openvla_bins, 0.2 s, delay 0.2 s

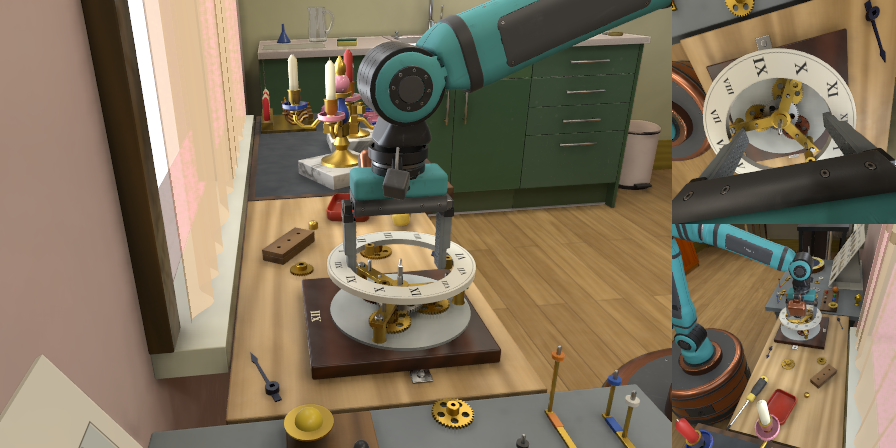R 77 47 711, 3 92 39, -99 6 -9, 104. Camera 417, -3 -92 -39

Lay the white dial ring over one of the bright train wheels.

128 125 126 128 128 128 249
